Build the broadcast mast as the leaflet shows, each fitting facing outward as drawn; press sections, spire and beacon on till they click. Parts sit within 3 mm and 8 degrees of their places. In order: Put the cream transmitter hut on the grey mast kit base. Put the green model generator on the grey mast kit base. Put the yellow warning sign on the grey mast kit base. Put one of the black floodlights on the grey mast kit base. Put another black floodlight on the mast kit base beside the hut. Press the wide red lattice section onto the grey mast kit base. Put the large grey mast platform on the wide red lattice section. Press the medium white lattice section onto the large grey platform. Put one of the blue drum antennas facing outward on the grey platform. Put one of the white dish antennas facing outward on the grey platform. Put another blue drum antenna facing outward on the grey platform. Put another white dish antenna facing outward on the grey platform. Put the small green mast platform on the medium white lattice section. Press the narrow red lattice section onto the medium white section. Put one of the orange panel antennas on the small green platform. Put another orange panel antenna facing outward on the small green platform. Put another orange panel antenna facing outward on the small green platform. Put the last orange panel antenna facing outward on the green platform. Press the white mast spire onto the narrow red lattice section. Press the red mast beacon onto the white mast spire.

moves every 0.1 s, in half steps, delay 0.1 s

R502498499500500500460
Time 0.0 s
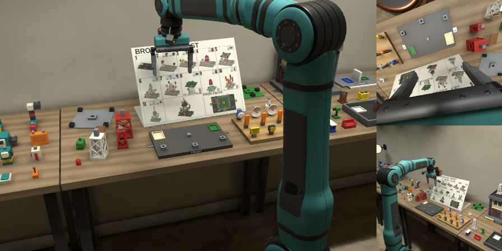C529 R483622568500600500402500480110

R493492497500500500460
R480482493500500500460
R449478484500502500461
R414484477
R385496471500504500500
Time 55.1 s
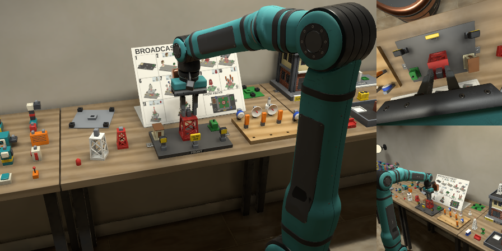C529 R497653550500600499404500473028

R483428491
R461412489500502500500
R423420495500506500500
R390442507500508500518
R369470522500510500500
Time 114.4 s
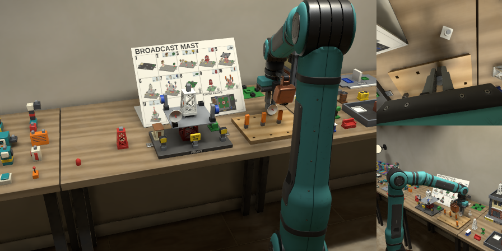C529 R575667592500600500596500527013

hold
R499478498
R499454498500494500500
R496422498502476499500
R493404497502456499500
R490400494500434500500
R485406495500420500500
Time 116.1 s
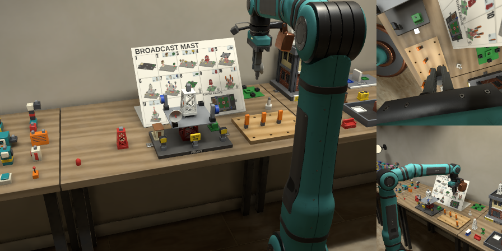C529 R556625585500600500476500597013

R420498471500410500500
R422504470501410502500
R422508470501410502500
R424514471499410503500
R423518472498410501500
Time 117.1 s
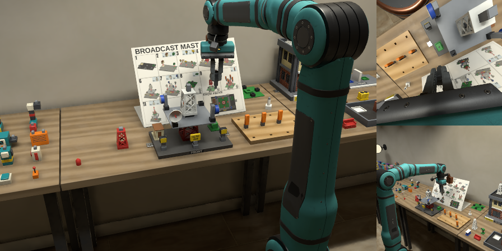C529 R519631573500600500401500490013

R448538480
R470528488
R487514494500500500500
hold
R502500499
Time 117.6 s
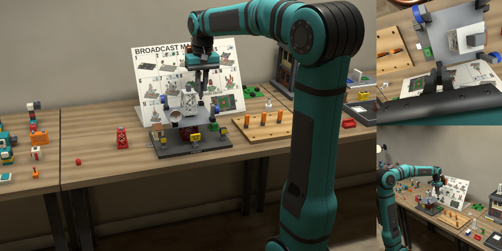C529 R508638569499600499404499473013

hold
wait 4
R503498498
hold
hold
hold
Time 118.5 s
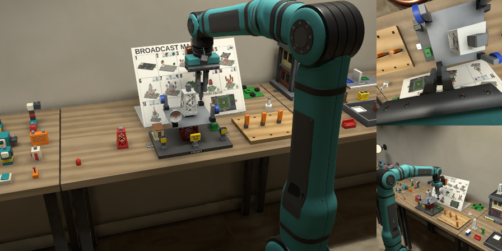C529 R508639569500600499404499473013

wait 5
R502498499
R502502499502500499500
R500506500503500498500
R500506500
R502506499
R502504499
R502504499
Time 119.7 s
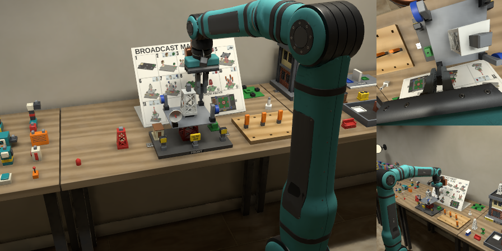C529 R508640569501600501404501473013

hold
R502502499
R502504499
R502510499
R502512499
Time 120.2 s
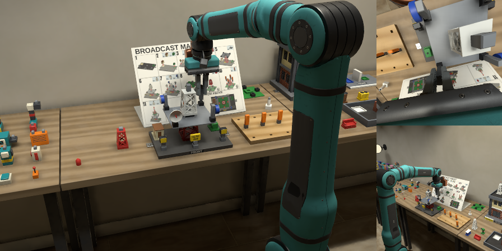C529 R508642569500600500404501473013

R502510499
hold
R501502497
hold
hold
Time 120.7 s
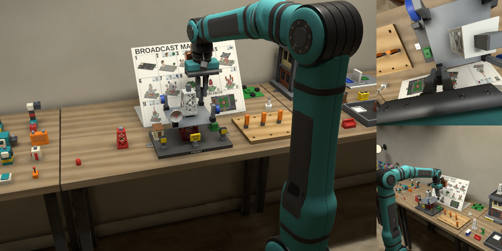C529 R508644569501600501404501473013

R502498499
R502498499500500500513
hold
hold
hold
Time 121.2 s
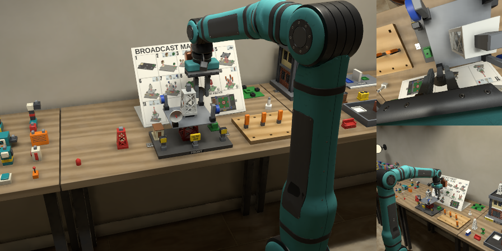C529 R508644569501600501404501473026

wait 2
R502480499
R502458499
R503432498500502500500
R505420501500504500500
R514426508499514498500
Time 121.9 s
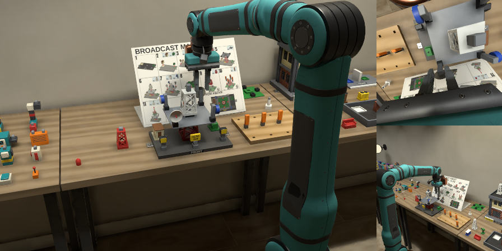C529 R509636569501600501403501474026

R527442519495526496517
R544466532491544493500
R561484543489558493500
R574500554487572494500
R581510559485580495500
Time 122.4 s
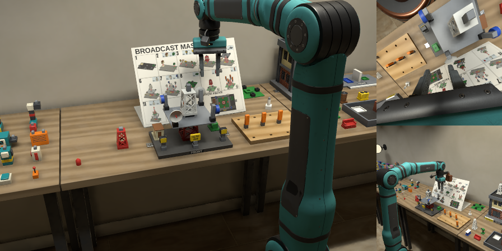C529 R517626576503600494400504504043

R583518562484584496500
R583522562482584497500
R582524563481584500500
R580524564483584503500
R578526565484584505500
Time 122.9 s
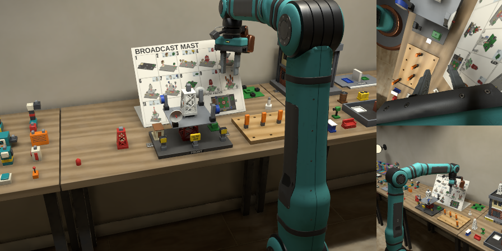C529 R536631590496598480424510564043

R578526565485582506500
R576530569486582508500
R572530574489582509500
R566536579489580509500
R557542585491578508500
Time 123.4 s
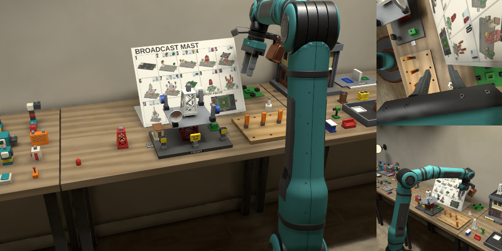C529 R554638607475594478479517596043

R545554592491574505500
R534562596493568500500
R515574600496546486500
R502582597501520474500
R491580591507484465500
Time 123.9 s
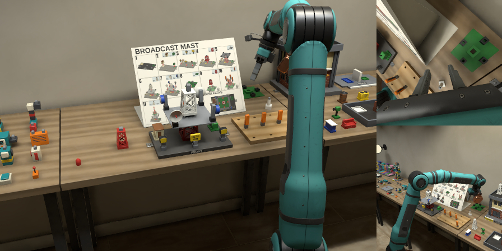C529 R563652629468594488529522593043

R492572581514456464500
R498556571521434469500
R504542561523428477500
R506528550520432483500
R506520538516444488500
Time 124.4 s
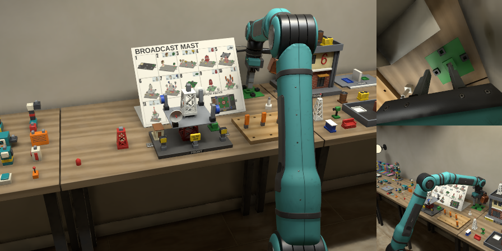C529 R563667646494600493495506600043

R504514526512458493500
R503508517509470495500
hold
R499500503
hold
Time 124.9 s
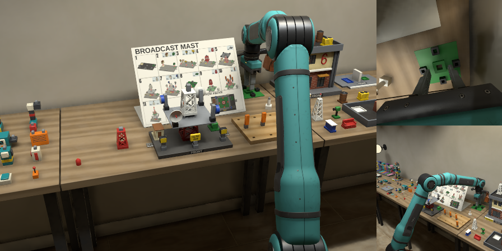C529 R564671652500600499469501595043

hold
hold
hold
R496496498
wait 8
R499506498502498499500
R499516498
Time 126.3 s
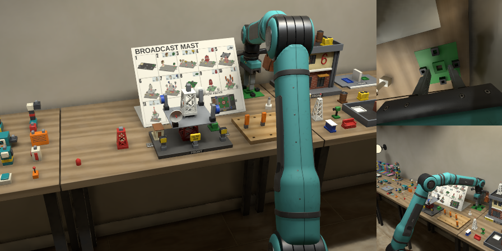C529 R563670652500600500469500595043

R499524498
R499524498
R499516498
R499508498
hold
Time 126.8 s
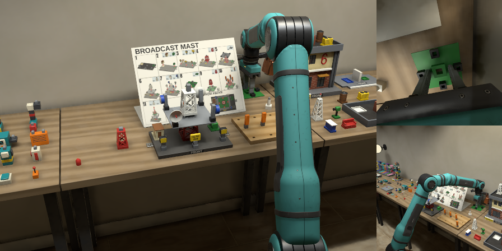C529 R563675652500600500468500595043

hold
R499498498500500500477
hold
hold
hold
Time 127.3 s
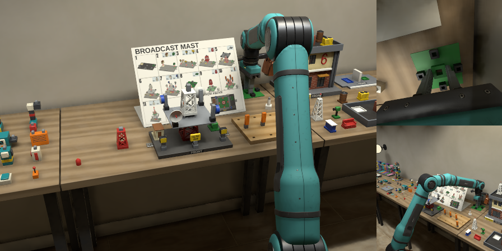C529 R563676652500600500468500595032

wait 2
R501478497500502500500
R501458495500508500500
R508432486499528498500
R512420474498550497500
R520416460495570491500
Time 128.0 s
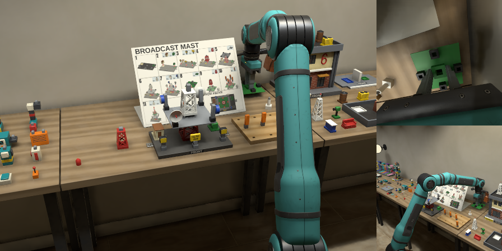C529 R564668650501600500478501598032

R525416448493580488500
R532414437491578489500
R538410426492566495500
R540406415497536502500
R535408410501504509500
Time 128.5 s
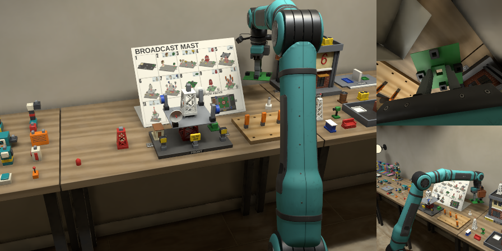C529 R571649637505600493535505594032

R512416402502474511500
R486426399501456506500
R458436397500442500500
R441444400501436497500
R428452406501430497500
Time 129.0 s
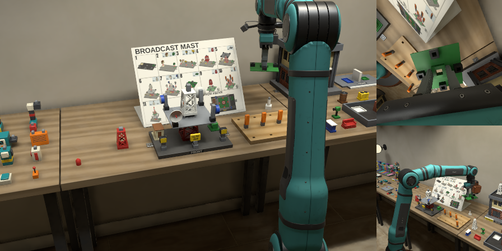C529 R569632615502600495508505600032

R421458410502428499500
R414462414504426500500
R410466416505428501500
R408468415504430502500
R406470416504430502500
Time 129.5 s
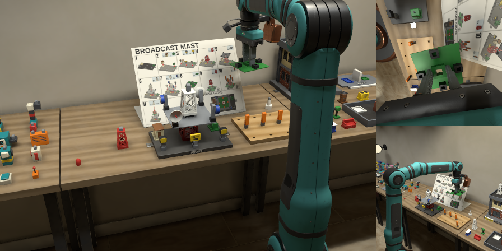C529 R551623595505600499453503588032

R404472417502430503500
R403472418503430505500
R403474418500430504500
R404472417499430505500
R403472416498430504500
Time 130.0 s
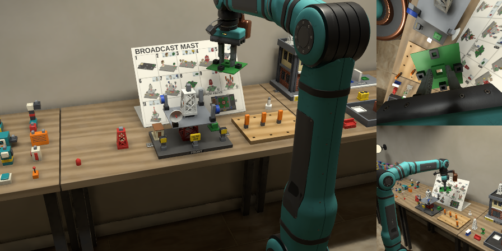C529 R528617577502600503413500549032

R403474416498430504500
R404476417497432502500
R406480421497434502500
R414492430496440500500
R428504441497448499500
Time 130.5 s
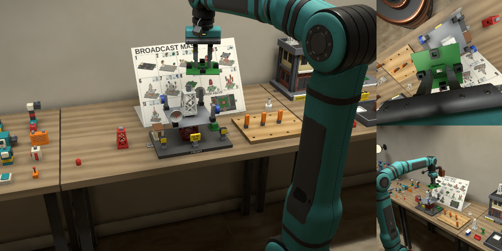C529 R506613558500600502400500496032

R448522456497462499500
R466536471498476501500
R485540486
R494532494
R499518498
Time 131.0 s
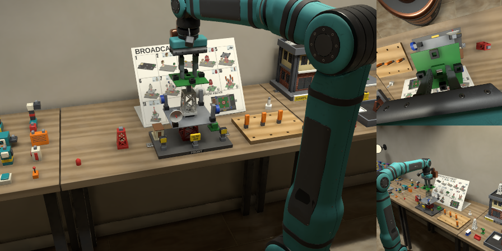C529 R497619551500600500404500472032

hold
hold
hold
R502498499500498500500
hold
hold
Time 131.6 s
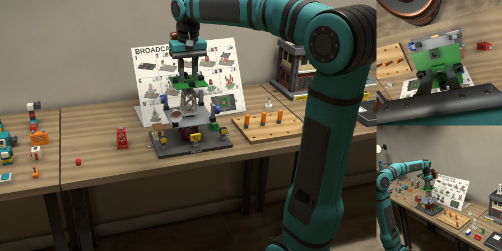C529 R496621551500600500404500472032

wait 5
R503502498
R503506498503502501500
R503510498
R502510499
R502510499
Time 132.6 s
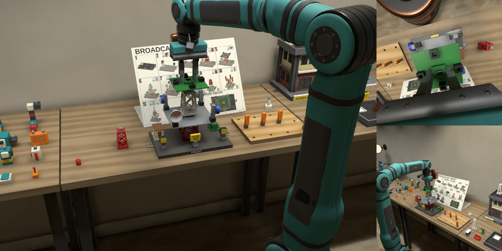C529 R497623550500600501404500472032

R502510499
R502508499
R502508499
R502510499
R501510497
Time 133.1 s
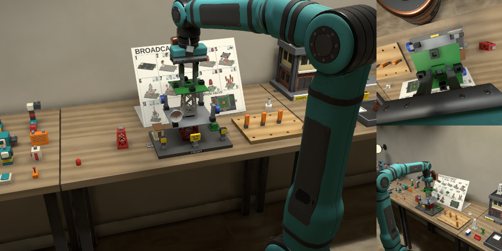C529 R497625551500600501404500472032

R501510497
R501510497
R502510499
R502508499
hold
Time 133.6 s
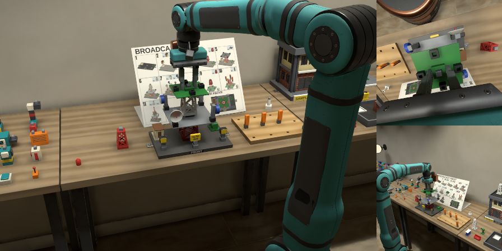C529 R497628551500600501404500472032

hold
hold
hold
R502498499500500500510
hold
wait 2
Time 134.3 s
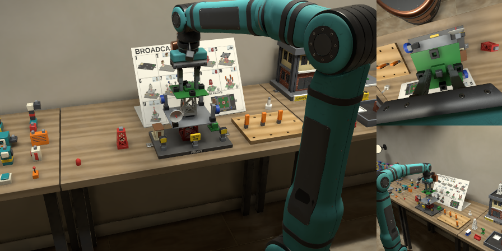C529 R497629551500600501404500472042

R501498497
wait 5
R503498498
R504498500
hold
hold
hold
R501478497
R499458498
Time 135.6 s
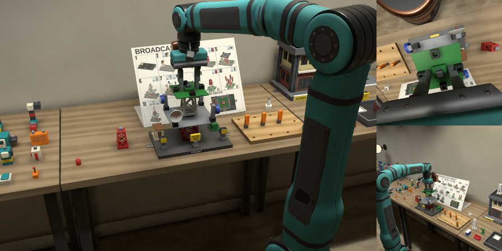C529 R497629551500600501404500472042

R491428496
R473418493
R432440484
R393480477500502500489
R370518473
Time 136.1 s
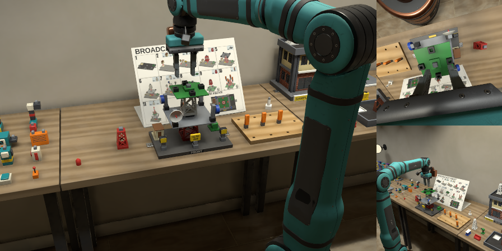C529 R492616550500600501404500473042

R364536471498504501500
R367548472498504501500
R373558473
R381572476498504501500
R391584477
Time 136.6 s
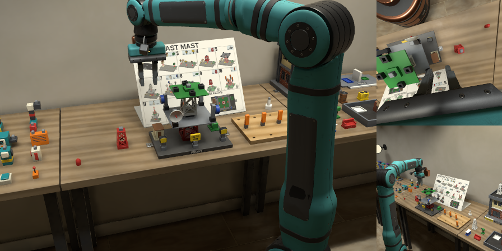C529 R462624544500600501403501475031

R407598481498504501500
R425606484
R451604487
R473590490501502502500
R490564494
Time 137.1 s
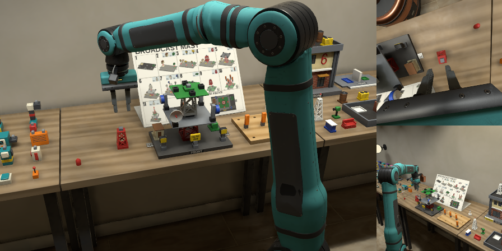C529 R441646540501600500403501477031

R498540497
R502520499
hold
hold
hold
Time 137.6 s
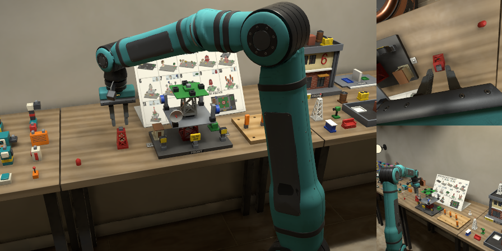C529 R440656540500600500403500478031

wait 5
R502506499
R502514499500498500500
R503520501
R503520501
R502514499
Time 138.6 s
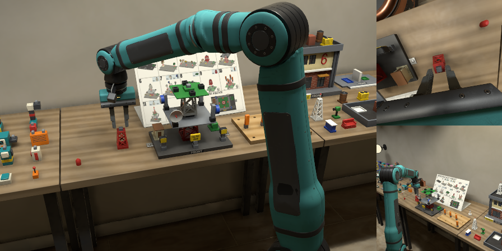C529 R440658540500600500403500477031

R502508499
hold
hold
R502496499500500500470
hold
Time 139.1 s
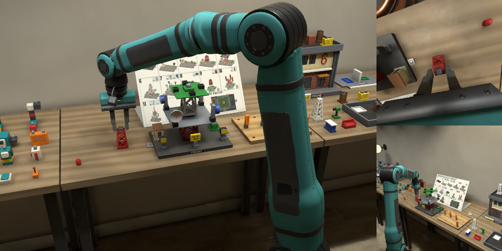C529 R440661540500600500403500477031

hold
hold
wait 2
R503478498
R503452498
R506414499
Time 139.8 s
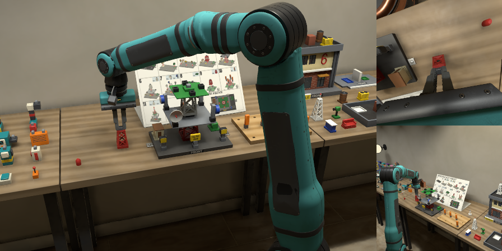C529 R440659540501600500403501477013

R512384500501498502500
R521364504
R533354504500496500500
R548358506
R564364511
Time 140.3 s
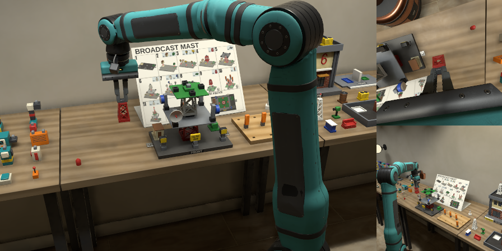C529 R444632541500600500403500475013

R585378514500498500500
R602392519
R620414522500496500500
R631432524
R639456527
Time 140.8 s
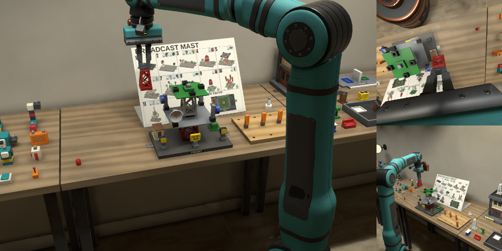C529 R465607545499600500404499473013

R640474524500498500500
R627492522
R606506518
R571516514
R542520508
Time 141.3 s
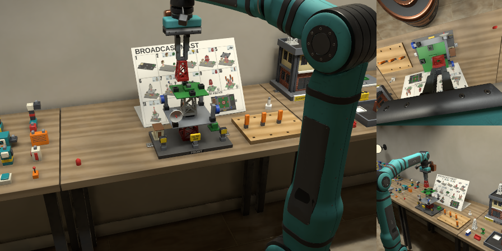C529 R493603550499600499404499472013

R518514503
hold
hold
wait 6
R502502499501500497500
R500506500
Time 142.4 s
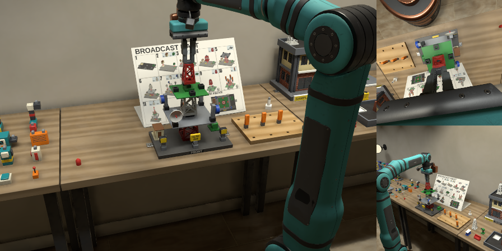C529 R497606551499600500404499472013

R500510500
R502512499
R501512497
R501514497
R501516497
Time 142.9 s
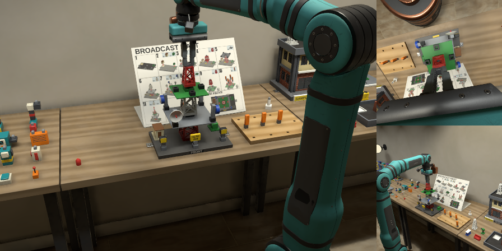C529 R497608551501600500404501472013

R502520499
R502522499
R502528499
R502530499
R502530499
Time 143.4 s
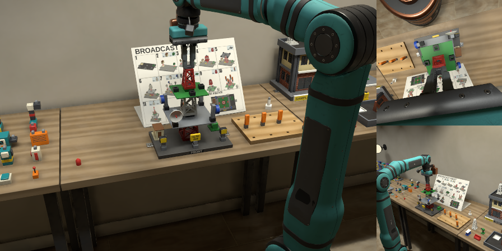C529 R497610551500600500404500472013

R500530500
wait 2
R502512499
R501498497500500500500
R502494496
R502494496503500501515
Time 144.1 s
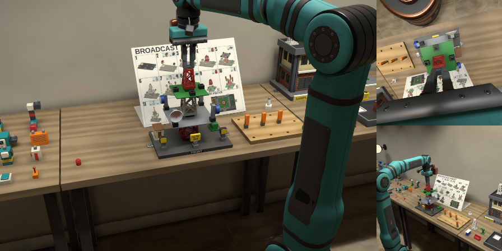C529 R497610551500600500404500472013

hold
R501494497500500500500
hold
R502498499
hold
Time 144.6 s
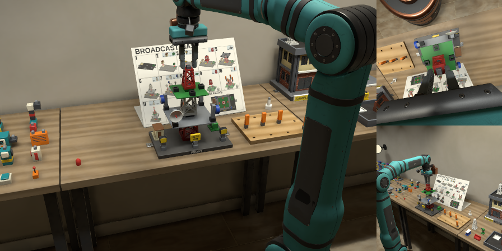C529 R497610551500600501404500472028

hold
hold
R502480499
R509466499
R539462507
R573476517
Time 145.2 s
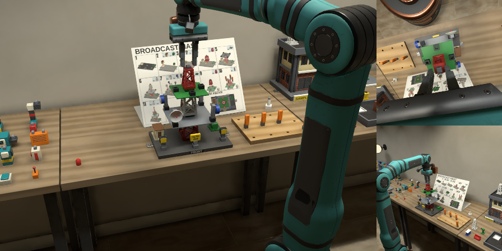C529 R497607551500600501404500472028

R603506525500502500500
R617534528500502500503
R619560527
R614572528500502500500
R606584525
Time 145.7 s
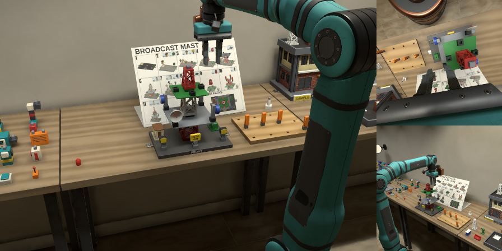C529 R518610556500600500404500473031

R601590526
R594598521501502497500
R586606519
R569614515
R554616512502502499500
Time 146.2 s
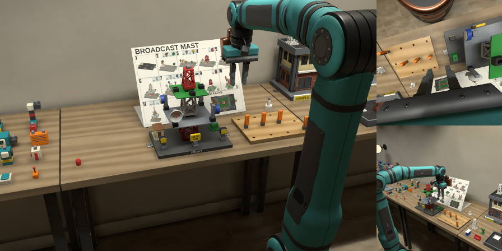C529 R541631562500600500403500475031

R535604507
R523586503
R510560501
R504540500
R502518499
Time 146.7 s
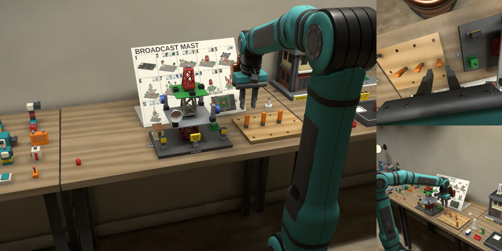C529 R549654564500600500403500475031

R501506497
hold
R499498498
hold
hold
hold
